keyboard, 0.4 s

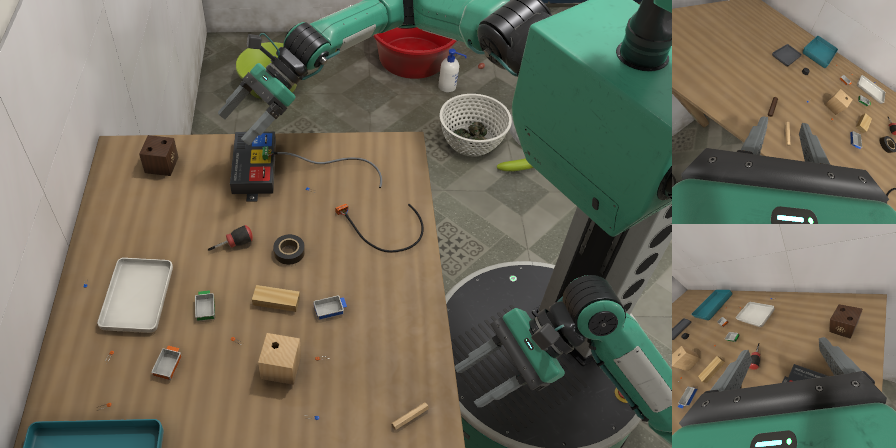R -202 1002 1092, -68 53 -51, -52 15 84, 100. L 203 1002 523, -76 59 -26, -43 -17 89, 47. Base. Camera 1174, 0 77 64, 100 0 0

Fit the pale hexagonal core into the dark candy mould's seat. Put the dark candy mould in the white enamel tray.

R> a59 f35 w19 i3 e16 j1 x4 L> a25 f45 w24 k2 q3 l5 x10
